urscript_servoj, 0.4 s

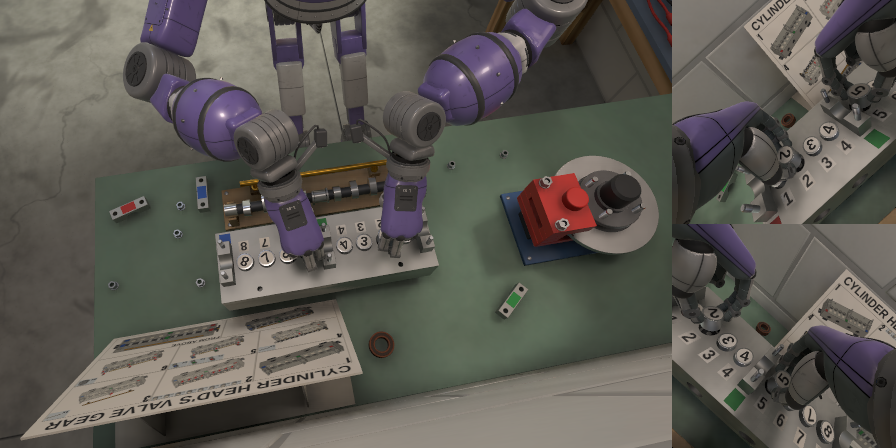R joints 72 31 -44 95 38 -80 30, 594 -133 129, 0 0 -100, 98 20 0, 22, tips 15 27 124, 24 64 126, 6 65 125, -10 43 56. L joints 103 24 -91 88 51 -65 61, 596 10 130, 0 0 -100, -98 20 0, 22, tips 14 -29 124, 24 -66 125, 6 -65 124, -10 -43 56. Torso joints 471. Base. Camera 842 -148 868, -35 9 -93, 18 98 3
servoj([1.2527, 0.5429, -0.7624, 1.6570, 0.6558, -1.4003, 0.5171]) # right
rq_move(197) # right
set_thumb([0.015, 0.027, 0.124]) # right
set_index([0.024, 0.064, 0.126]) # right
set_middle([0.006, 0.065, 0.125]) # right
set_ring([-0.010, 0.043, 0.056]) # right
servoj([1.8023, 0.4148, -1.5816, 1.5316, 0.8904, -1.1357, 1.0673]) # left
rq_move(196) # left
set_thumb([0.014, -0.029, 0.124]) # left
set_index([0.024, -0.066, 0.125]) # left
set_middle([0.006, -0.065, 0.124]) # left
set_ring([-0.010, -0.043, 0.056]) # left
set_torso([0.471])
set_base([0.000, 0.000, 0.0000])

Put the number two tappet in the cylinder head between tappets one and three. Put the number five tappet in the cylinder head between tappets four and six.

servoj([1.2461, 0.5404, -0.7647, 1.6516, 0.6505, -1.3909, 0.5168]) # right
rq_move(236) # right
set_thumb([0.017, 0.048, 0.118]) # right
set_index([0.022, 0.052, 0.122]) # right
set_middle([0.005, 0.055, 0.122]) # right
servoj([1.7937, 0.4200, -1.5845, 1.5413, 0.8787, -1.1326, 1.0760]) # left
rq_move(236) # left
set_thumb([0.015, -0.047, 0.118]) # left
set_index([0.022, -0.057, 0.123]) # left
set_middle([0.006, -0.057, 0.121]) # left
